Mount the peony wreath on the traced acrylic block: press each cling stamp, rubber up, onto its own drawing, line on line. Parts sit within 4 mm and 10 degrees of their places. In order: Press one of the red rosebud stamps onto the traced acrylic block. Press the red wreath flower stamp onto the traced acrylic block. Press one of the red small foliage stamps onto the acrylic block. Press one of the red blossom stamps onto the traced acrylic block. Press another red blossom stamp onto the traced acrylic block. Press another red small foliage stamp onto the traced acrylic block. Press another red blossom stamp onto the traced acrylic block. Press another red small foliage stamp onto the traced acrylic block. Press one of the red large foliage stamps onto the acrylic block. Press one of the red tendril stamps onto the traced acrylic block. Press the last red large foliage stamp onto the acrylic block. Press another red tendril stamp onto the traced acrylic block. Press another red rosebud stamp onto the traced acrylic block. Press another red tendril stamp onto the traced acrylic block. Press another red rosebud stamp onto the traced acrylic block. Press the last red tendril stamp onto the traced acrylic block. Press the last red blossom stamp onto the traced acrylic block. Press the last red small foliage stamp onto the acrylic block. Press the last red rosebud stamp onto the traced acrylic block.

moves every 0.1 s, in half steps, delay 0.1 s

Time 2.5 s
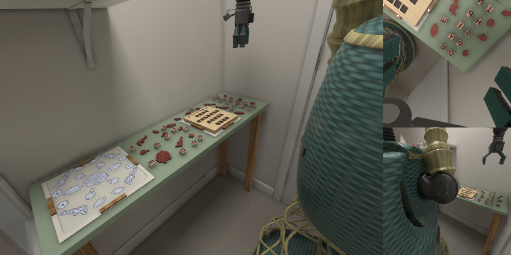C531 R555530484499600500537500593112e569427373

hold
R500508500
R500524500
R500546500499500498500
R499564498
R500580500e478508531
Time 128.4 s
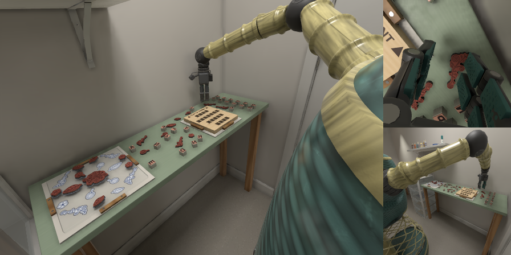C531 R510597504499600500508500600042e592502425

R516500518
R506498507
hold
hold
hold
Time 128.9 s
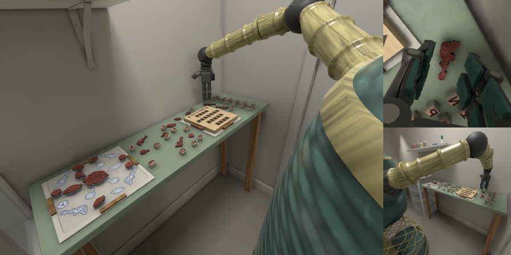C531 R512597507500600500509500600042e592503425

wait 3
R498514499
R498530501e496518507
R500540500e498524509
R500538500
R499532498
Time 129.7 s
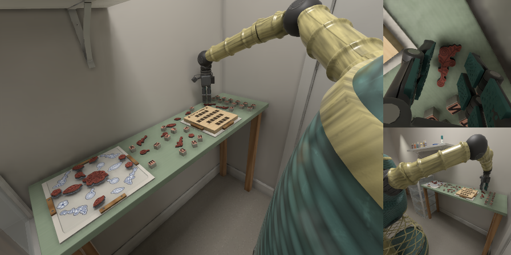C531 R512604507500600500509500600042e591507426

R499522498
R499512498
R500506500
hold
hold
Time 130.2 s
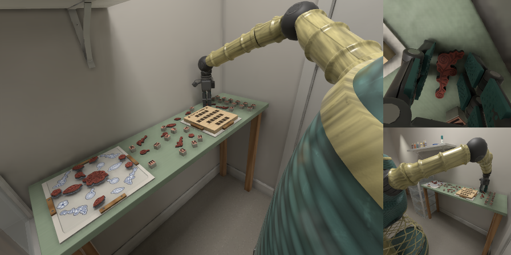C531 R512609507500600500509500600042e591509427

R499498498500502500460
R499498498500502500460
R499498498500500500460
hold
hold
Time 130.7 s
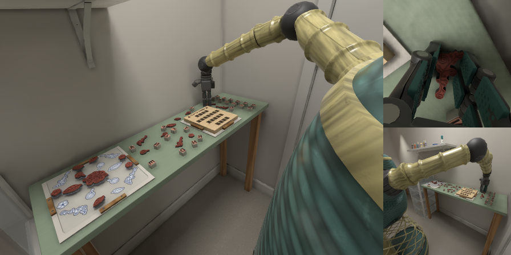C531 R512609507499600500510500600028e591508427

hold
R499486498
R499470498
R499456496500498500500
R493450491499496498500
R481456478499490498500
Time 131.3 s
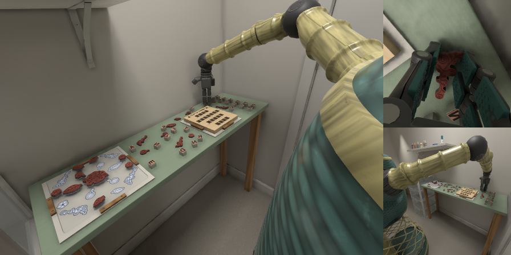C531 R512602506499600500509500600028e591504426

R467466464500484500500e502482493
R452478447501478502500e498484494
R442488435500476500500e490484494
R433492424500476500500
R429492418498476501500
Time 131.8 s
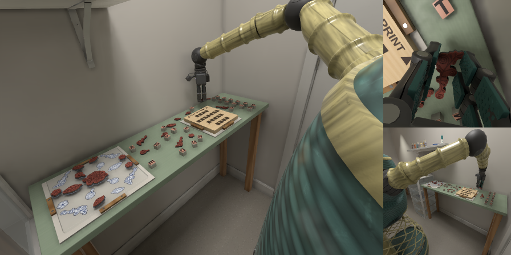C531 R500596493500600500491499600028e589499424

R428492416498474501500
R427492417499474502500e471486494
R427492417499476502500e471488494
R429494418498476501500e465488493
R428494416498476501500e460486493
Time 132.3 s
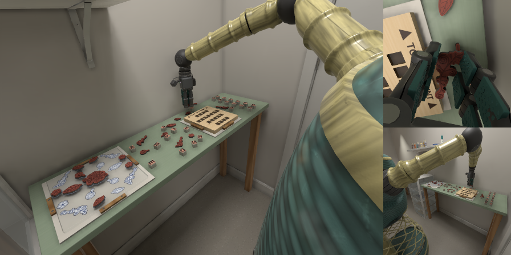C531 R480594471499600500467500595028e580494421

R428494416500476500500e456488492
R428494416501474502500
R428496416499474502500
R427496417498476501500
R427498419498476501500e445496489
